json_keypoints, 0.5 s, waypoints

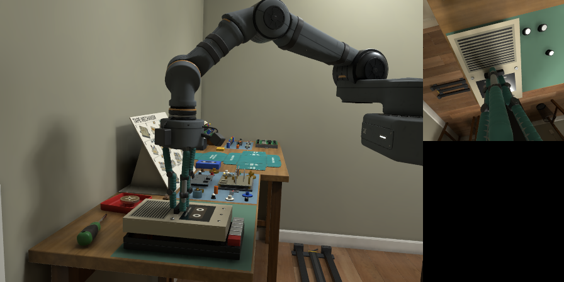R 581 66 94, 0 0 -100, 49 -87 0, 20. Base. Camera 399 845 350, 14 -98 -13, -99 -15 3
{"arm": {"points": [580.8, 66.5, 213.9, 571.3, 83.7, 93.8, 591.0, 48.9, 93.9]}, "base": [0.0, 0.0, 0.000]}

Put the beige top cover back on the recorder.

{"arm": {"points": [581.2, 66.7, 207.9, 573.1, 80.2, 87.8, 589.2, 52.4, 87.9]}, "base": [0.0, 0.4, 0.000]}
